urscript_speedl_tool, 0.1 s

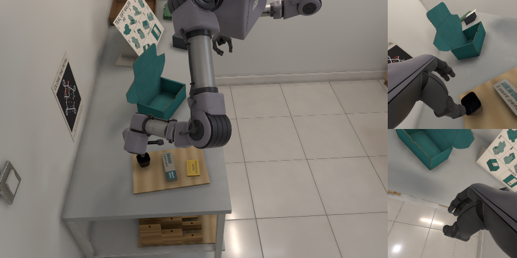R 140 911 1394, 41 91 -11, -88 42 23, 31, tips 15 24 124, 23 70 125, 5 69 125, -11 40 66, -27 38 59. L -222 985 862, -5 98 18, 26 19 -95, 68, tips 15 -5 124, 24 -88 126, 5 -89 126, -11 -40 66, -27 -38 59. Base. Camera 1110, -1 72 69, 100 2 0

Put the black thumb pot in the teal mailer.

speedl(in_tool([0.000, 0.000, 0.000, 0.00, 0.00, 0.00]), a=5) # right
rq_move(174) # right
set_thumb([0.000, 0.000, 0.000]) # right
set_index([0.000, 0.000, 0.000]) # right
set_middle([0.000, 0.000, 0.000]) # right
set_ring([0.000, 0.000, 0.000]) # right
set_little([0.000, 0.000, 0.000]) # right
speedl(in_tool([0.001, 0.020, 0.085, 0.00, -0.01, -0.04]), a=5) # left
rq_move(74) # left
set_thumb([0.000, 0.000, 0.000]) # left
set_index([0.000, 0.000, 0.000]) # left
set_middle([0.000, 0.000, 0.000]) # left
set_ring([0.000, 0.000, 0.000]) # left
set_little([0.000, 0.000, 0.000]) # left
set_base([0.000, 0.000, 0.00])
